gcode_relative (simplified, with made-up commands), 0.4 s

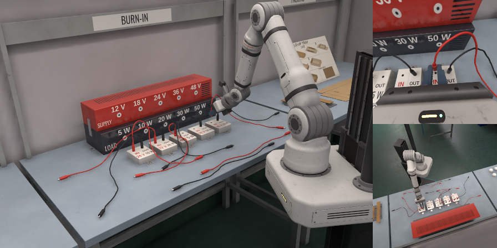R 282 -561 83, 43 -64 -64, -83 -55 0, 11. Base. Camera 547 1020 708, -8 -92 -39, -99 10 -4

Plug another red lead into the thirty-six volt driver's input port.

G91 G1 X-0.4 Y0.0 Z-5.1 A0.0 B0.0 C0.0 S0.0
